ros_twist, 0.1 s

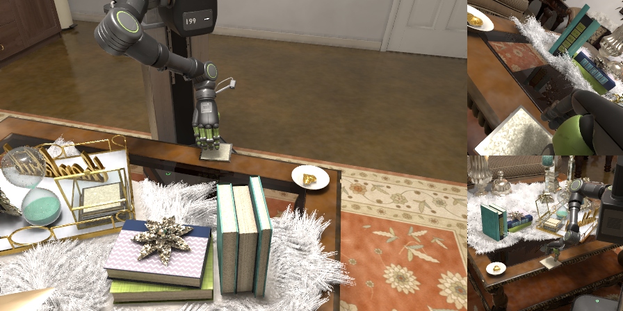R 364 -79 579, 8 5 -100, 87 -49 5, 50, tips 16 17 113, 25 83 114, 7 83 114, -11 84 111, -28 84 97. Camera 1198 -518 1221, -68 42 -60, 51 86 2

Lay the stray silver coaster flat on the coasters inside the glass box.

twist: {linear: {x: -0.065, y: 0.019, z: 0.004}, angular: {x: -0.29, y: -0.45, z: 0.49}}
gripper: {position: 0.051}
thumb: {thumb_x: 0.000, thumb_y: 0.000, thumb_z: 0.000}
index: {index_x: 0.000, index_y: 0.000, index_z: 0.000}
middle: {middle_x: 0.000, middle_y: 0.000, middle_z: 0.000}
ring: {ring_x: 0.000, ring_y: 0.000, ring_z: 0.000}
little: {little_x: 0.000, little_y: 0.000, little_z: 0.000}
